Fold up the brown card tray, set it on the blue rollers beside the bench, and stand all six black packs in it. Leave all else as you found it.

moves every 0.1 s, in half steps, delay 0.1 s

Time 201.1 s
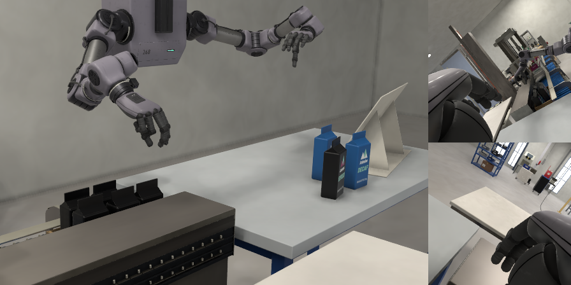C514 R468583608526597498577478440032t515523624i523571625m505570625r489540566l473538560e402568691 L572546797474582449538557573096t515512623i526394624m505394625r484394622l460398603e546543896

R601494571502488500500
R603494572502488500500
R601492571500488502500
R601494571500490500500
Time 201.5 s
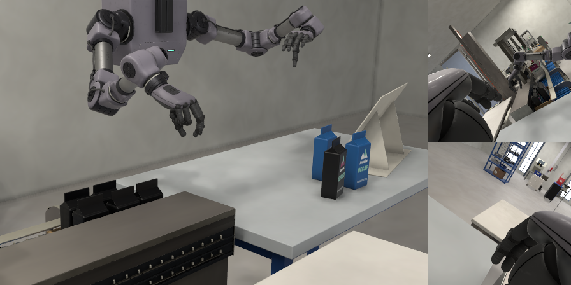C514 R489581623526597501582479447032t515523624i523571625m505570625r489540566l473538560e416574696 L572546798474582449538557573096t515512623i526394624m505394625r484394622l460398603e546543896

R605494572500490500500
R605494572500488500500
R601494571500488500500
R603494572500488500500
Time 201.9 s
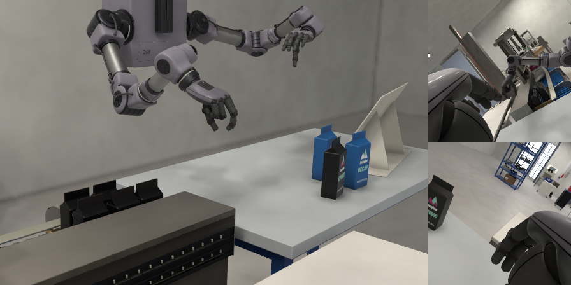C514 R511579638525597502586479454032t515523624i523571625m505570625r489540566l473538560e435576704 L572546798474582449538557573096t515512623i526394624m505394625r484394622l460398603e546543896

R603494572500488500500
R603492570500490500500
R603492570500490500500
R601492573500488500500
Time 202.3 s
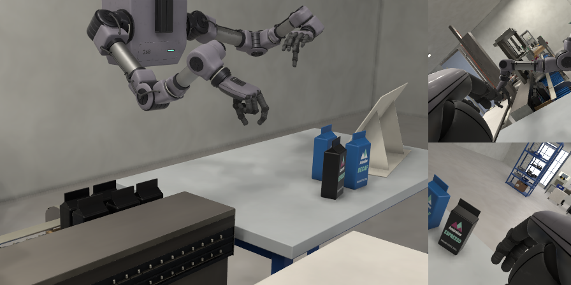C514 R530578651525597504589479460032t515523624i523571625m505570625r489540566l473538560e452573714 L572546798474582449538557573096t515512623i526394624m505394625r484394622l460398603e546543896

R601494573500488500500
R597494569500490500500
R559496541500494500500
R524498518
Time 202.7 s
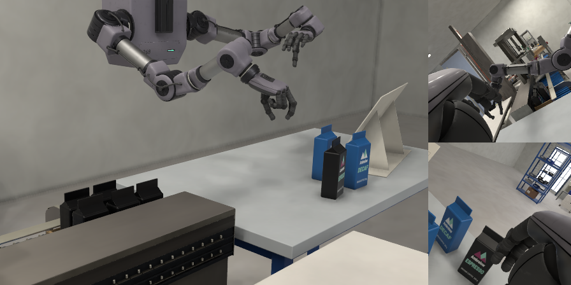C514 R553576668524597507592479468032t515523624i523571625m505570625r489540566l473538560e466566723 L572546798474582449538557573096t515512623i526394624m505394625r484394622l460398603e546543896

hold
hold
B501501500
B506506497
